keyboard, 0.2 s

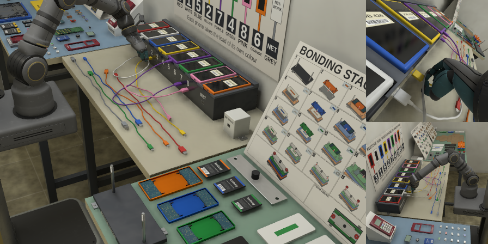R -142 771 1672, 15 97 20, 49 10 -86, 0, tips 12 33 91, 16 45 93, 5 38 52. Base. Camera 802, 1 54 84, 100 -2 0

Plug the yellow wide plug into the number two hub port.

> d4 w2
